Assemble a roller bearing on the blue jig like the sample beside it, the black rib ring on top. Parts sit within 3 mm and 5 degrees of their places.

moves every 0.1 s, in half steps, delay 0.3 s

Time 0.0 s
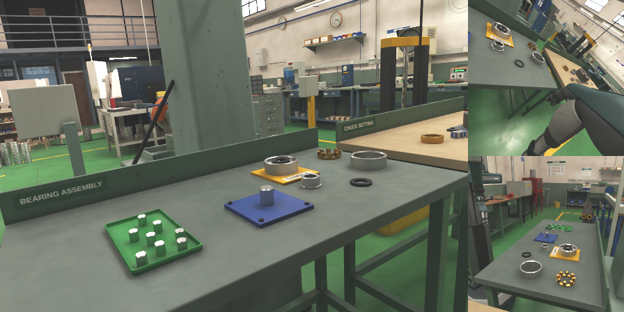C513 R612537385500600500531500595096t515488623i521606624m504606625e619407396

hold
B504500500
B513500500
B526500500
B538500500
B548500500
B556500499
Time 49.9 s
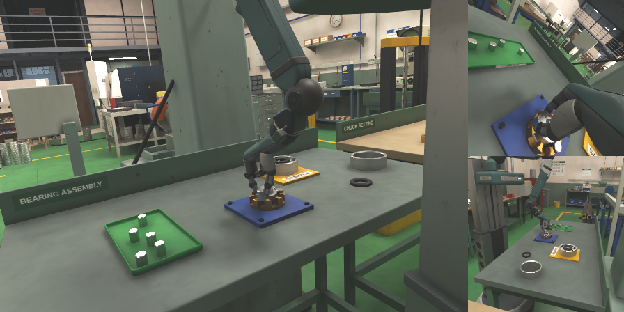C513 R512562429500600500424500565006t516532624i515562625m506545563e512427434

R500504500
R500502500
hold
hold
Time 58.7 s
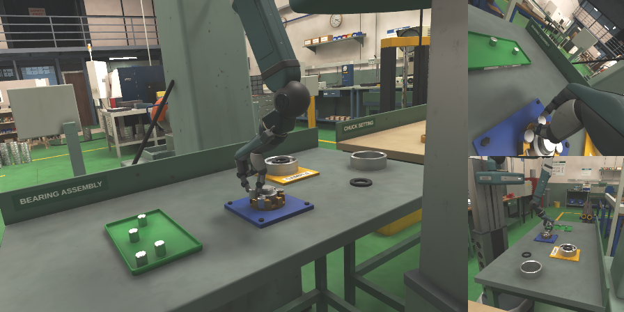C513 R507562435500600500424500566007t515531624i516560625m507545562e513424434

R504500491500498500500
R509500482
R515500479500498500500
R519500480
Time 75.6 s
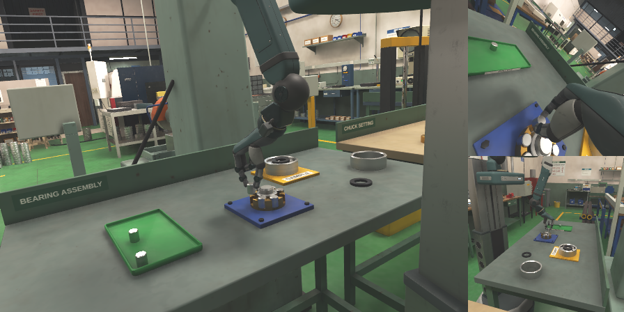C513 R506558434500600500424500565006t515531624i515560625m507545563e512421433

hold
R502506501500502500500
R504510502
R505510503500502500500
R505508503500502500500
R504508502
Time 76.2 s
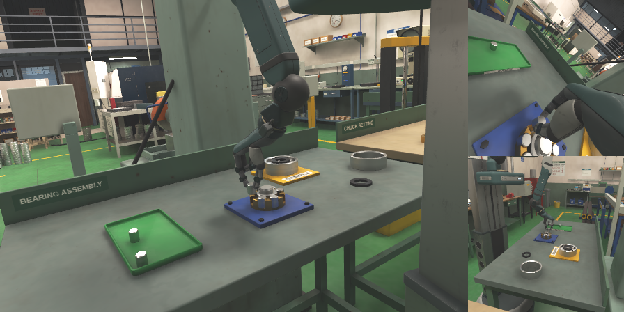C513 R506559434500600500424500565006t515531624i515560625m507545563e513422434

R502508501
R500508500
R498508499
hold
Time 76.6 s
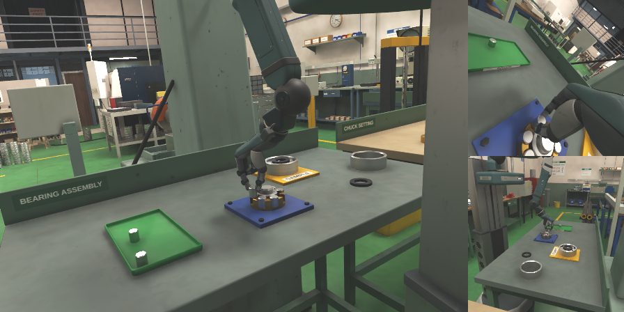C513 R507561435500600500425500566006t516531624i515560625m507545563e513424434

R500502500
hold
hold
R504500491
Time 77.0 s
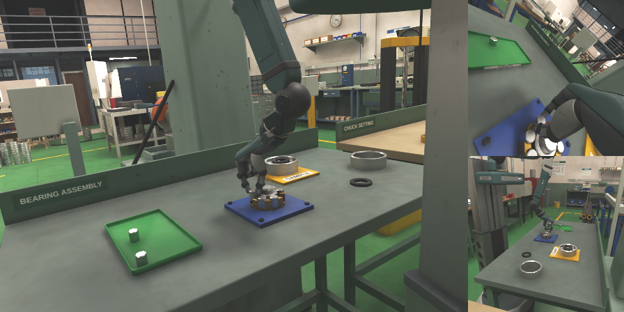C513 R507563435500600500425500566006t516531624i516560625m507545563e513425434

R511500483500498500500
R515500479
R519500480
R522500482
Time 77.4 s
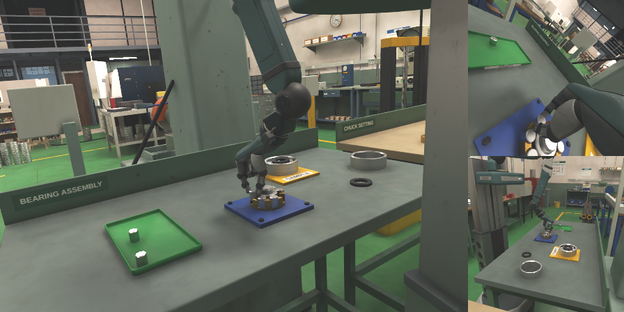C513 R507563434499600500425499566006t516532624i515561625m507545563e512426434

R523500485
R516500490
hold
hold
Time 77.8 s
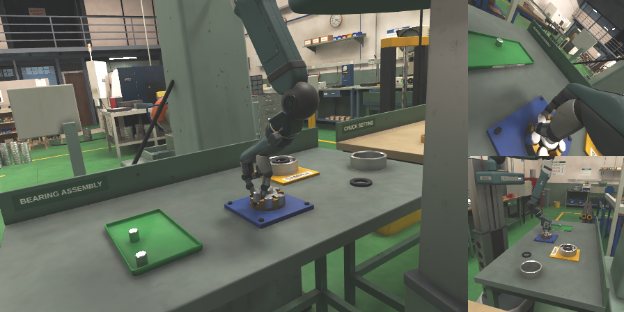C513 R511563430499600500424499565006t516532624i515561625m507545563e512428434

hold
hold
Rt500507498i501492498
R499498502t500501500i500500501
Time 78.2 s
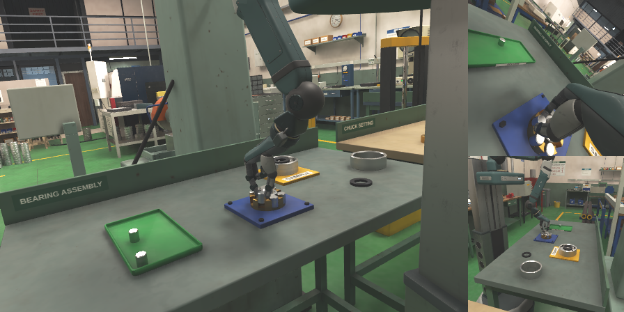C513 R512563429500600500424500565006t516532624i515561625m507545563e512428434

Rt500498500i500502500
Rt500496500i500503499
Rt500493500i500507499m500500502
Rm500500504
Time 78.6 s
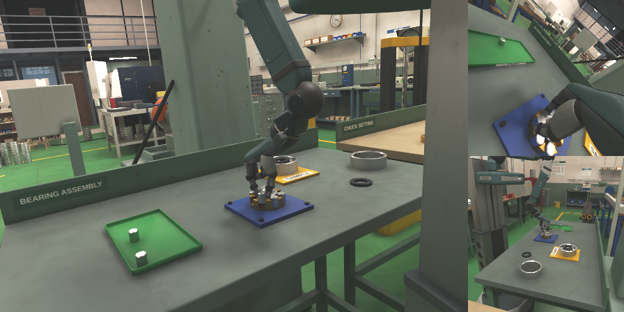C513 R512563429500600500424500565008t516531624i515563626m507545563e512427434

Ri500504500m499500506
R498496499m499500506
R495484497500498500500m499500505
R483472494500496500500i500499500m500500502
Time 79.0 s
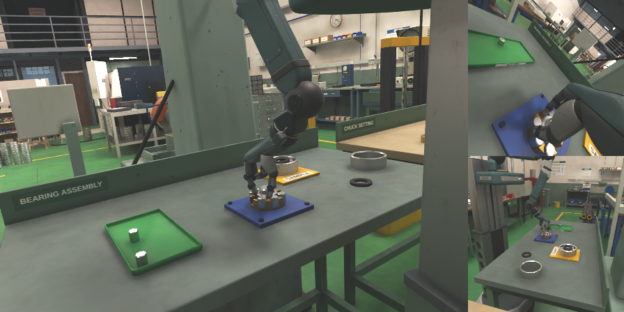C513 R512563429500600500424500565016t516525624i515569625m507545565e512427434

R452472485500486500500m500500502
R420480471500478500500m500500502
R402490464500474500500
R395496463500474500500
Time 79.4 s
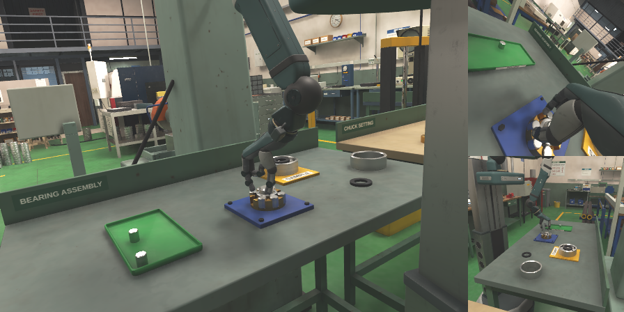C513 R509558428500600500422500563018t516524624i515570625m506544571e510421430

R394498462500476500500m500499501
R394498462500478500500
R394498461500480500500
R394498461499482502500m500500501
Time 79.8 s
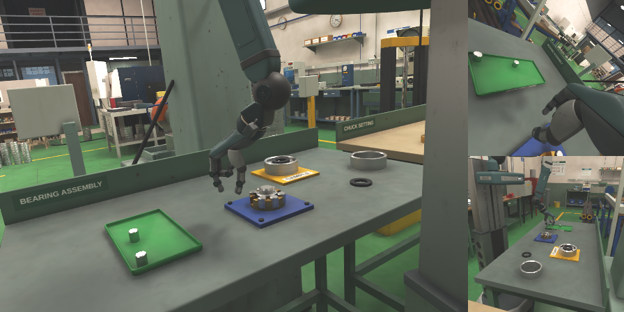C513 R490557422500600500413500549018t516524624i515570625m506544573e503417419

R394500461499484502500
R396502461500484500500
R403508465500486500500
R417516470499490502500
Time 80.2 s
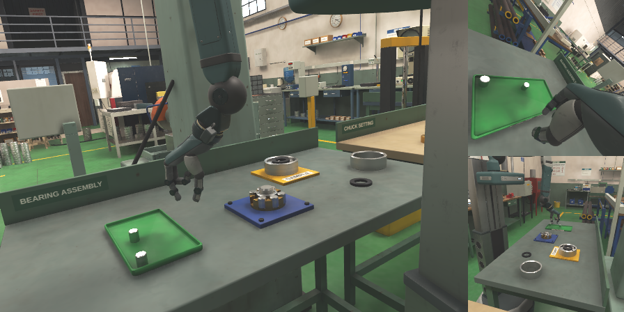C513 R464556413500600500406500533017t516524624i515569625m506543574e497416405

R445524479499494502500
R476528490
R493522496501498503500
R499512497
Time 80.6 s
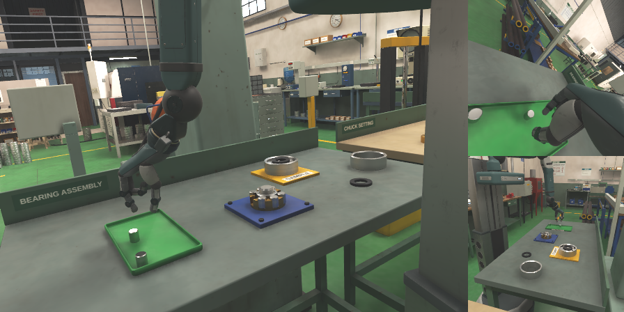C513 R444559406500600500403500524017t516524624i515569625m506543574e494422398

R501506498500500500500
hold
hold
hold
